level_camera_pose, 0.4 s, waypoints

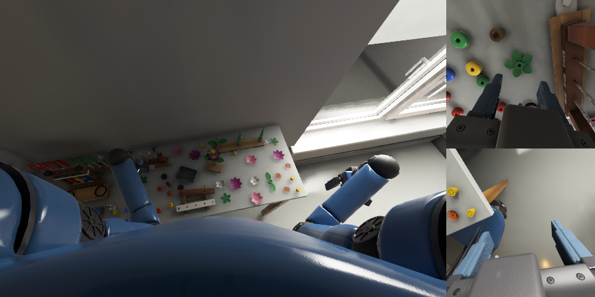R 493 732 209, 0 100 0, 100 0 -5, 94. L -388 820 281, 0 100 0, 22 0 97, 57. Base. Head 3 62. Camera 869, 0 88 47, 100 0 0
R623683302500600500600500495094 L403705320500600500522500597057 B500500500 E500500

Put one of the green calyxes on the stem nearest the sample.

L398705321500600500560500580057
